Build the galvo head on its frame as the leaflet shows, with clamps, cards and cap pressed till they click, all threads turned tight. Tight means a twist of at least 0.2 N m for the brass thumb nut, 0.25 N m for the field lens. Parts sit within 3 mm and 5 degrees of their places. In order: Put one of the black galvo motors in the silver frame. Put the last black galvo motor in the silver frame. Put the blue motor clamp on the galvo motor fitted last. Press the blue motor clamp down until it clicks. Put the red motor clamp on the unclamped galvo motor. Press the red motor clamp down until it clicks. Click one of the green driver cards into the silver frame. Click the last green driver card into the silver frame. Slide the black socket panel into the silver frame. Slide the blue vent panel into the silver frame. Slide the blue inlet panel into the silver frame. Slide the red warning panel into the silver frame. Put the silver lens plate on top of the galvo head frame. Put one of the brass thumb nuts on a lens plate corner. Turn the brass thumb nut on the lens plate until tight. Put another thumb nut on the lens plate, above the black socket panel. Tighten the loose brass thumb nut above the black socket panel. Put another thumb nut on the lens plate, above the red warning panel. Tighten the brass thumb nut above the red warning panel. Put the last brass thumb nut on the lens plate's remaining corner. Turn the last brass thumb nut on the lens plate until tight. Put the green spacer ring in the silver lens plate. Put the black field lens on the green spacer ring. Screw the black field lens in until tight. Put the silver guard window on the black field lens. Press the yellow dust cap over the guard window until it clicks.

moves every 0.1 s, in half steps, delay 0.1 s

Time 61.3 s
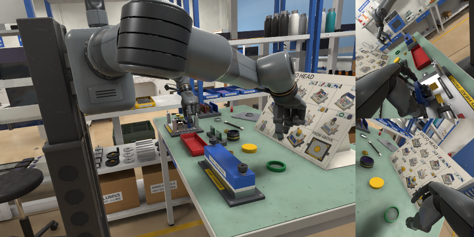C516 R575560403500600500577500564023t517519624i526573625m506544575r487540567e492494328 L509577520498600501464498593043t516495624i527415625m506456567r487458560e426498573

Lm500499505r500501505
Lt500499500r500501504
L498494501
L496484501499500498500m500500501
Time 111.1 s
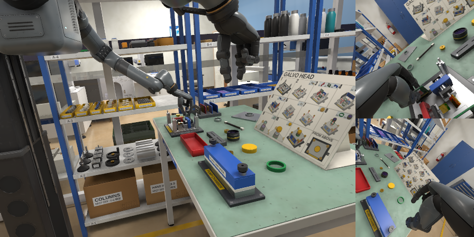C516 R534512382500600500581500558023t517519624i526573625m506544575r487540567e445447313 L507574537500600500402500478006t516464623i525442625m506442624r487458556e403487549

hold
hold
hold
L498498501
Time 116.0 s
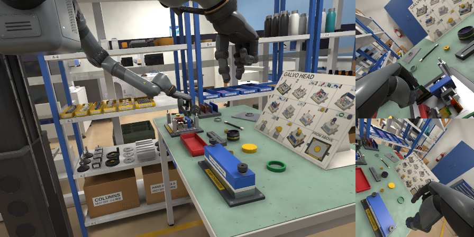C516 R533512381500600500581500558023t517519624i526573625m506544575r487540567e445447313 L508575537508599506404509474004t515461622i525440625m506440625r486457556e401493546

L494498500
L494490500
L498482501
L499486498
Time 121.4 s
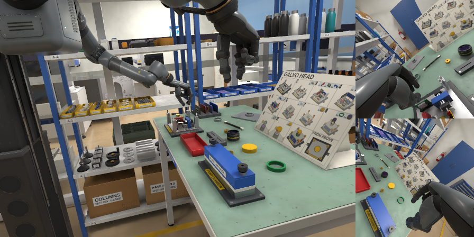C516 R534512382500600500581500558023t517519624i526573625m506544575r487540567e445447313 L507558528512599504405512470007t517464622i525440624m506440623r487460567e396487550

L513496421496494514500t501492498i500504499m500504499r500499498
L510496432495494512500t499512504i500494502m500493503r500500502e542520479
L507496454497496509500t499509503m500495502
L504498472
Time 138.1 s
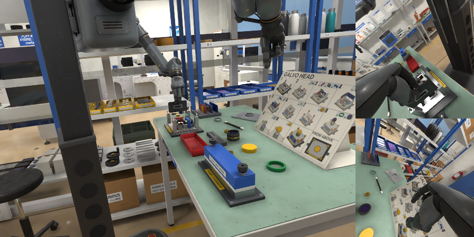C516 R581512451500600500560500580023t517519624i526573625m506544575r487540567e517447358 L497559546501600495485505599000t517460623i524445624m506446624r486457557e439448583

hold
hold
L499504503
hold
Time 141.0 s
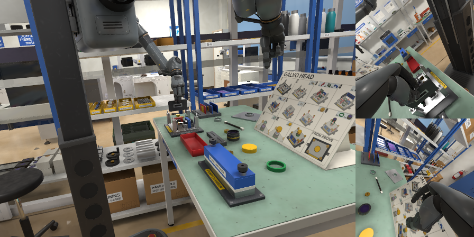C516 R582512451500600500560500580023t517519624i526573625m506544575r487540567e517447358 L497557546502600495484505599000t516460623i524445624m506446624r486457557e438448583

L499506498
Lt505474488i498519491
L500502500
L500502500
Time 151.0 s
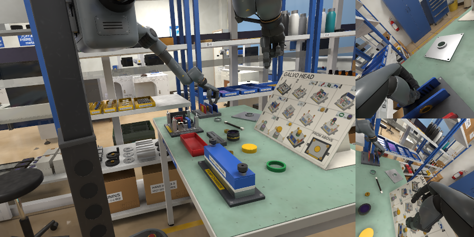C516 R582512451500600500560500580023t517519624i526573625m506544575r487540567e517447358 L553575594500600501403500477000t516461623i524447625m506446624r487460561e463473564

L500498500
L500484500r500499498
L499464498
L497436497
L496418487498500501500r500499499
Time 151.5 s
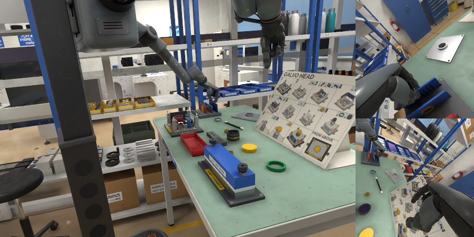C516 R582512451500600500560500580023t517519624i526573625m506544575r487540567e517447358 L553572594500600501403500477000t516461623i524447625m506447624r487459558e463469567

L494422462
L493440435498502501500
L490458413500502500500
L486470402499502498500
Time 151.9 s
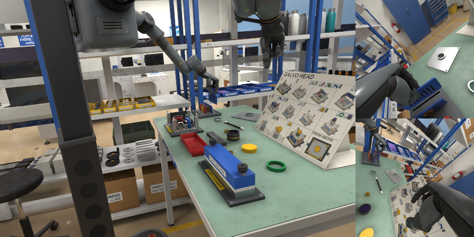C516 R581512451500600500560500580023t517519624i526573625m506544575r487540567e517447358 L552558588500600501403501477000t516461623i524447625m506446624r487458557e460452573

L475476399
L464478404499502498500
L450480413
L436484415500504500500
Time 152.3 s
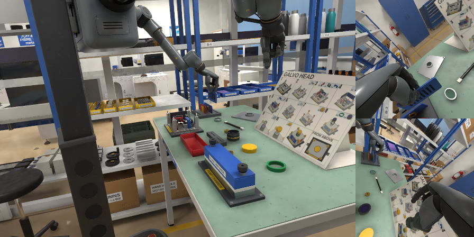C516 R582512451500600500560500580023t517519624i526573625m506544575r487540567e517447358 L547551565502600501402502478000t516461623i524447625m506446624r487458557e456445576

L430484421e469486514
L424486423e471486513
L422486424e471492513
L423486426500502500500e477498507
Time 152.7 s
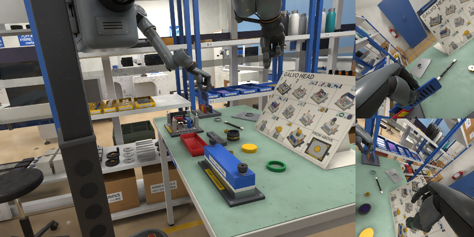C516 R581512451500600500560500580023t517519624i526573625m506544575r487540567e517447358 L533548548503600501402503480000t516461623i524447625m506446624r487458557e450442579

L427490426e485500507
L433502433e491516505
L452528454e500534500
L473548475e509542495
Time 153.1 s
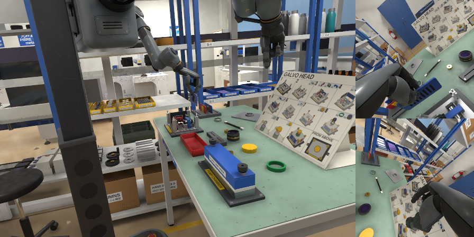C516 R581512451500600500560500580023t517519624i526573625m506544575r487540567e517447358 L517547532503600501402503480000t516461623i524447625m506446624r487458557e446444581

L491538490e511528495
L499514498e504506499
Le500502500
hold
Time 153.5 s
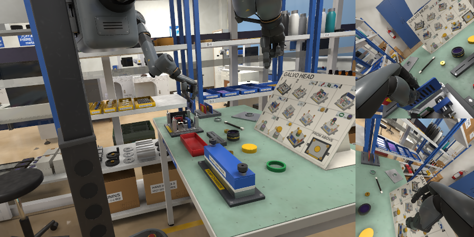C516 R582512451500600500560500580023t517519624i526573625m506544575r487540567e517447358 L514554529503600501402503481000t516461623i524447625m506446624r487458557e447450580

L500500500499500498500
L501504502
L502510506499498496500
L505514509498496494500
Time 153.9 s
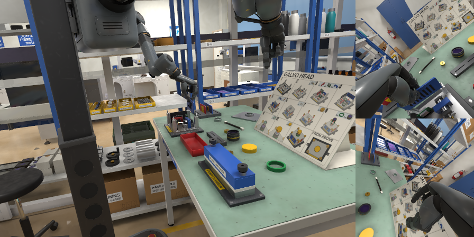C516 R581512451500600500560500580023t517519624i526573625m506544575r487540567e517447358 L514554529504600501402504481000t516461623i524447625m506446624r487458557e447450580

L504518511496494495500
L502514508497496497500
L501508502499498498500
L502504499
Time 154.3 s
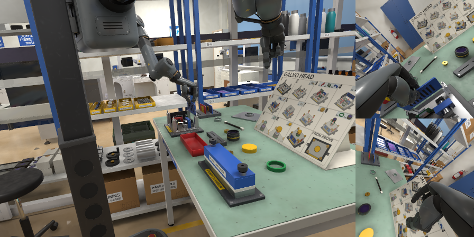C516 R582512451500600500560500580023t517519624i526573625m506544575r487540567e517447358 L515558531507600499403507478000t516461623i524447625m506446624r487458557e445454580

L500504500
hold
L497500499
L496500499
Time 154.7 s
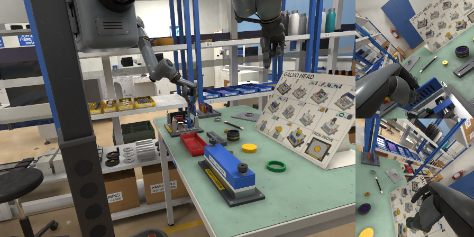C516 R582512451500600500560500580023t517519624i526573625m506544575r487540567e517447358 L515559531507600500403507477000t516461623i524447625m506446624r487458557e445455580

hold
L500500500i499518492r500499499
L502502499
L502504499
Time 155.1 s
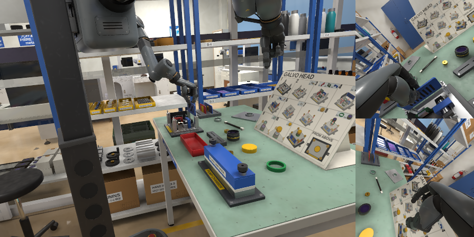C516 R581512451500600500560500580023t517519624i526573625m506544575r487540567e517447358 L514559531507600500403507477000t516461623i524447625m506446624r486458557e445455580

Le508496498
L500502500
hold
L498502501
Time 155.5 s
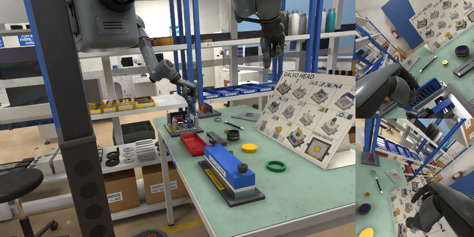C516 R582512451500600500560500580023t517519624i526573625m506544575r487540567e517447358 L515559531507600500403507477000t516461623i524447625m506446624r486457556e446455580

L499500503
L499500503
hold
L499504498
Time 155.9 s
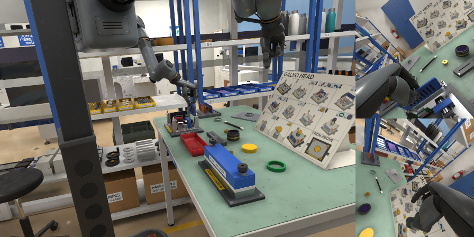C516 R582512451500600500560500580023t517519624i526573625m506544575r487540567e517447358 L515560531507600500403507477000t516461623i524447625m506446624r486457556e446455580

L499506498
hold
hold
hold
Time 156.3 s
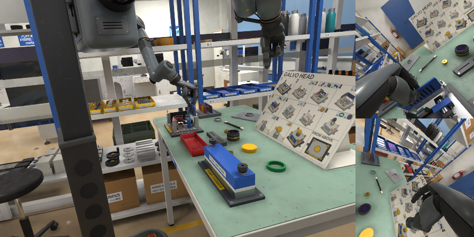C516 R582512451500600500560500580023t517519624i526573625m506544575r487540567e517447358 L515561531507600500403507477000t516461623i524447625m506446624r486457556e446456580

L500502500
L500506500
L500510500
L497508499
L497504499
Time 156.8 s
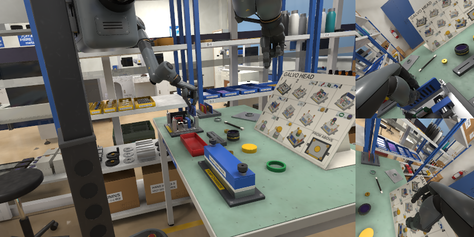C516 R582512451500600500560500580023t517519624i526573625m506544575r487540567e517447358 L515562531507600500403507477000t516461623i524447625m506446624r486457556e446457579

hold
L500500500
hold
L500500500
L500508500
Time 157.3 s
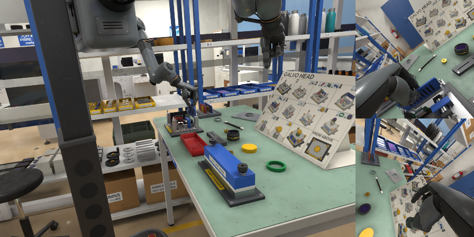C516 R582512451500600500560500580023t517519624i526573625m506544575r487540567e517447358 L515563531507600500403507477000t516461623i524447625m506446624r486457556e446457579

L498518501
L498534501
L499546498t506472486i499518491e509532489
L499542498e511528488
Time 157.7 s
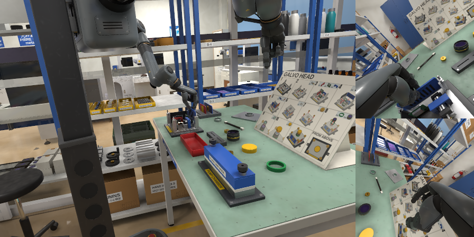C516 R582512451500600500560500580023t517519624i526573625m506544575r487540567e517447358 L515567531507600500403507477000t516461623i524447625m506446624r486457556e447460579

L499528498
L497512499
L497502499
hold
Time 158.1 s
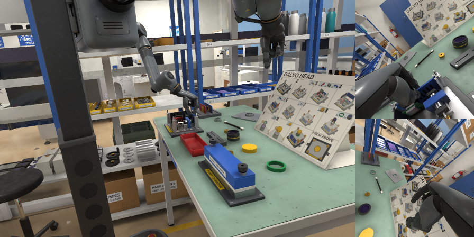C516 R582512451500600500560500580023t517519624i526573625m506544575r487540567e517447358 L515573531507600500403507477000t517461623i524447625m506446624r486457556e448465577

hold
Lt502485495i499510497m500507497
L500498500t500501500i500501500m500501500
Li500499500m500499500
L500498500t500501499i500498499m500498499
Lt500501499i500498499m500498499
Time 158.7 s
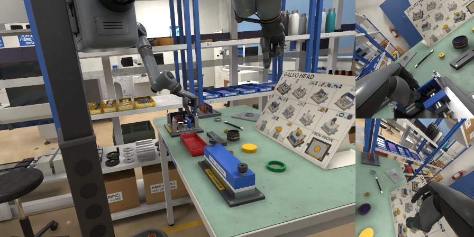C516 R582512451500600500560500580023t517519624i526573625m506544575r487540567e517447358 L515573531507600500403507477001t517463623i524445625m506445625r486457556e448465577

L500496500t500502500i500498500m500498500
L500490500t500505501i501494500m500495501r500502504
L500482500r500503506
L500466500t500502501i500496500r500502507
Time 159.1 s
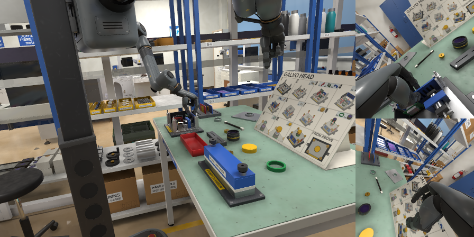C516 R581512451500600500560500580023t517519624i526573625m506544575r487540567e517447358 L515572531507600500403507477005t516464623i524443625m506443624r486457556e448464577

L500458500t500501500i500499500m500499500r500501506
L501470502r500500505
hold
hold
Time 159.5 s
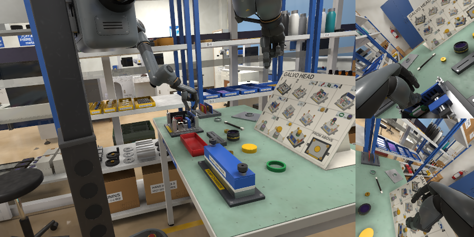C516 R581512451500600500560500580023t517519624i526573625m506544575r487540567e517447358 L514565531507600500403507477012t516468623i525438625m506439625r487460565e446460579

hold
L512478513503500501500e507474502
L528458529504500501500e508458504
L549470552503500501500e511464501
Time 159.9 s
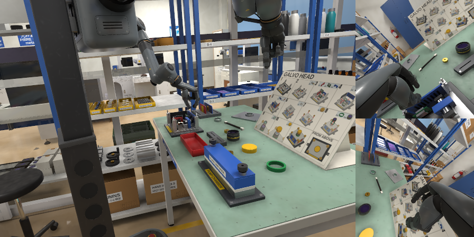C516 R581512451500600500560500580023t517519624i526573625m506544575r487540567e517447358 L515563532507600500403507477013t516468623i525438625m506439625r487460566e447458579

L567498569501500504500e514480498
L577508581e522494491
L579510585499500503500e520496492
L570510585e524502488
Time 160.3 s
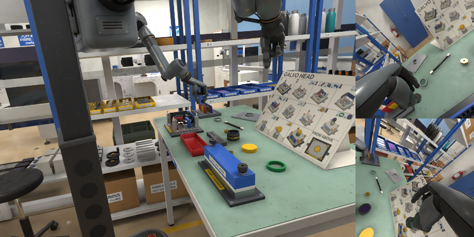C516 R581512451500600500560500580023t517519624i526573625m506544575r487540567e517447358 L528560546505600502403505478013t516468623i525438625m506439625r487460566e450452579

L558512587499500503500e518508490
L545510591e512512492
L534512596501500502500e508516493
L523512600499500504500e503518495
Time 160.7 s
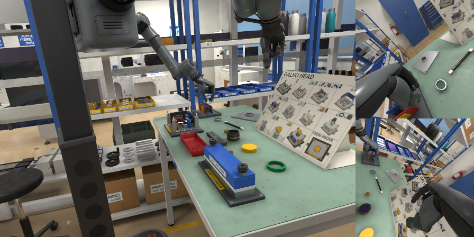C516 R582512451500600500560500580023t517519624i526573625m506544575r487540567e517447358 L542563567503600500403503478013t516468623i525438625m506439625r487460567e454454576

L510514601e497522497
L502512589
L495510566501500502500
L497504537
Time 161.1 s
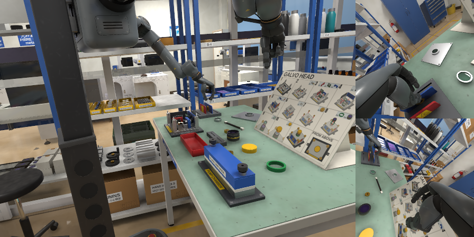C516 R582512451500600500560500580023t517519624i526573625m506544575r487540567e517447358 L544565585501600500402501478013t516468623i525438625m506439625r487460566e454458575

L500500513
hold
hold
L500516506502498499500
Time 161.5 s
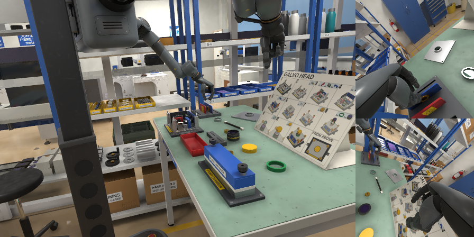C516 R582512451500600500560500580023t517519624i526573625m506544575r487540567e517447358 L544566590500600500402500478013t516468623i525438625m506439625r487460566e454460575

L500532513504496499500
L500540508
L501536504
L501528502
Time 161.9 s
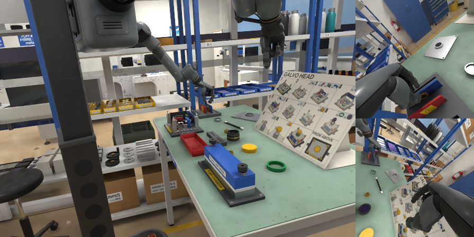C516 R581512451500600500560500580023t517519624i526573625m506544575r487540567e517447358 L544572592500600501403501476013t516468623i525438625m506439625r487460567e454466573

L500516500
L499508498
hold
L500500500
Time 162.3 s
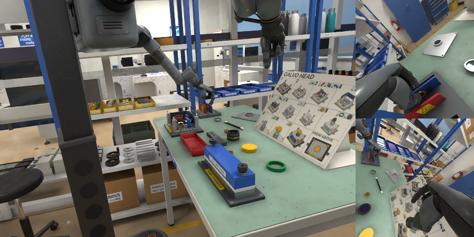C516 R582512451500600500560500580023t517519624i526573625m506544575r487540567e517447358 L544576592500600502403501476013t516468623i525438625m506439625r487460567e454470572

hold
Lt500498501i500503500m500503500
Lt500496501i499505500m500506500
Lt500495500i499505500
Lt500494500i499506500m500506500
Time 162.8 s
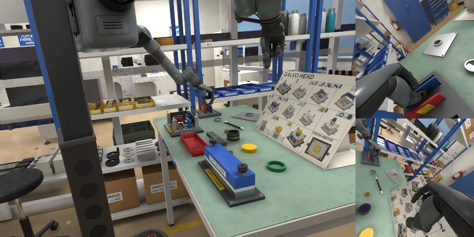C516 R582512451500600500560500580023t517519624i526573625m506544575r487540567e517447358 L544576592500600502403501476007t516466624i524442625m506443625r487460567e454470572

Lt500494500i499506500m500505500
Lt501498499i500501499m500501499
Lt502487495i500505497m500506496r500500499
Lt503475489i499511495m500511493r500500497
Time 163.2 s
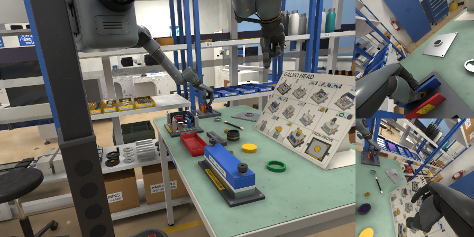C516 R581512451500600500560500580023t517519624i526573625m506544575r487540567e517447358 L544575592500600502403501476001t516463625i524446625m506446626r487460566e454470572

Lt504469484i499515493m500515491
L500496500t504470485r500500497
L500478500i499515493m500516491r500500497
L498456501t505471486r500500497
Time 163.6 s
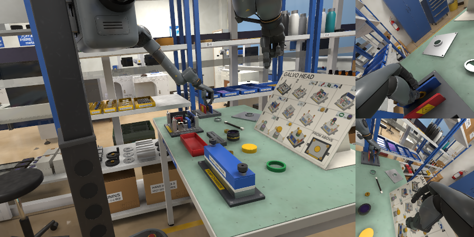C516 R582512451500600500560500580023t517519624i526573625m506544575r487540567e517447358 L544575592500600502403501476000t516460623i524446624m506446624r487460563e454470572

L500432494498506501500r500500497
L502416485497514499500
L508422470497528499500r500499497
L509440453498544501500
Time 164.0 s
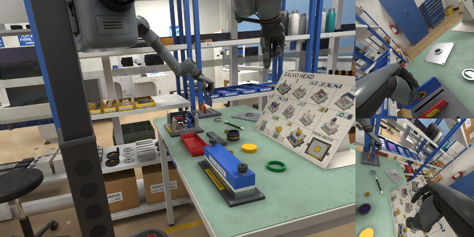C516 R582512451500600500560500580023t517519624i526573625m506544575r487540567e517447358 L544560590501600501401501483000t516460623i524446624m506446624r487460560e453458576

L514452443500554500500
L515458439499558498500r500499498
L513460435497560499500
L514458437497560499500
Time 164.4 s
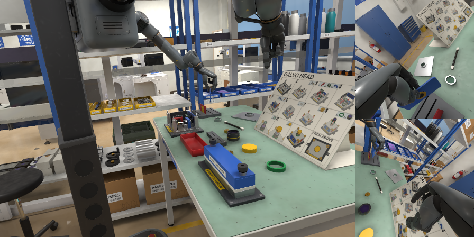C516 R582512451500600500560500580023t517519624i526573625m506544575r487540567e517447358 L547551578501600500403501523000t516460623i524446624m506446624r487458557e453451577

L516458436499562498500
L513462435500562500500
L510464438498560501500
L504466440498558501500
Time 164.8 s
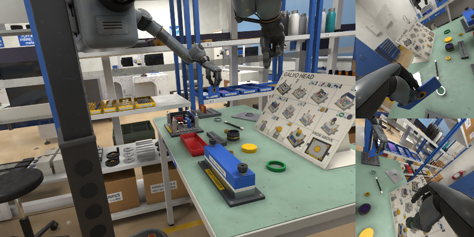C516 R581512451500600500560500580023t517519624i526573625m506544575r487540567e517447358 L550542564502600500423501564000t516460623i524446624m506446624r487458556e458449575

L496470445497558499500
L487474445497560499500
L476480451498560501500
L469484453498560501500
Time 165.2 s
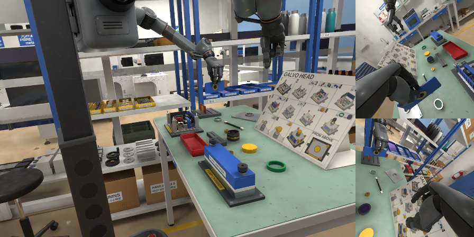C516 R582512451500600500560500580023t517519624i526573625m506544575r487540567e517447358 L549536551501600498458502591000t516460623i524446624m506446624r487458556e464449571

L459492456498560501500
L452496460500560500500
L441500464500558500500
L431504467498558501500
